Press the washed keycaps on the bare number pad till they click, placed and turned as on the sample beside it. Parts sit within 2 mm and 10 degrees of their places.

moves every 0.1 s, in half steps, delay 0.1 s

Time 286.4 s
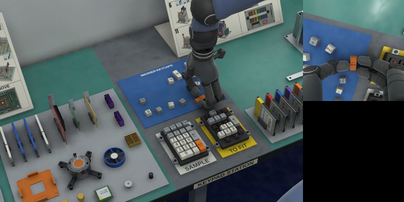C546 R528775519500600500557500418012t500482658i515516660m485517660e620630507

Rt500504500i500495500m500495500
Rt500498500i500500501m500495500
Rt500500499i500499499m500499499
Rt500502498i500498498m500498498
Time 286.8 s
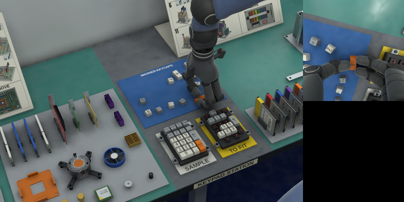C546 R529775519500600500557500418010t500482659i515515661m485514661e620630507

Rt500504498
Rt500504498i500497499m500498499
hold
hold
R499492497
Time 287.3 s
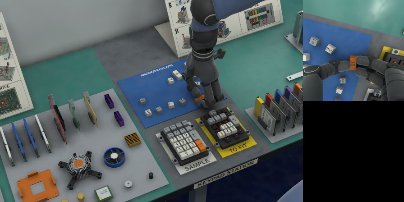C546 R528775519500600500557500418010t500482658i515515660m485515660e620630507

R499484497
R499472497
R500466496
R504464488500510500500
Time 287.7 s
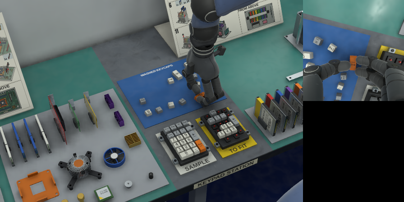C546 R528771519500600500557501418010t500482658i515515660m485515660e621628506

R508468479500522500500
R519474467500540500500
R527480453500560500500e534504503
R536490444499574497500e539510506
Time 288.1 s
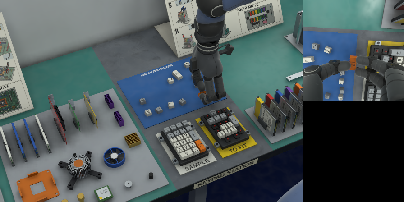C546 R532765514499600501535501407010t500482658i515515660m485515660e626626506

R539496439498580499500e545520509
R542498438500582500500e545524509
R542496438500580500500e546522507
R540498437498582499500e539522506
